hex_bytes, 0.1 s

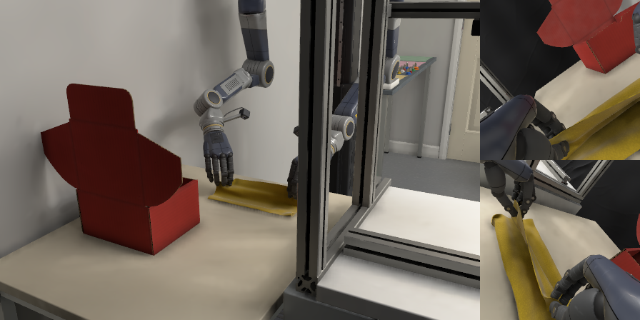R -50 510 1248, 7 99 -13, 20 -14 -97, 0, tips 16 42 123, 21 57 125, 5 55 124, -13 52 122, -28 53 109. L 128 511 1149, -32 90 -31, 51 43 74, 0, tips 15 -43 123, 21 -55 126, 4 -55 124, -12 -50 122, -28 -51 109. Base. Camera 549, -1 34 94, 100 3 0

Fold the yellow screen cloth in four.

8167F18198297DD7DEFFF80080080080080080080080080080080080080080080080382380C86E7EC7F3FED800800800800800800800800800800800800800800800800800800
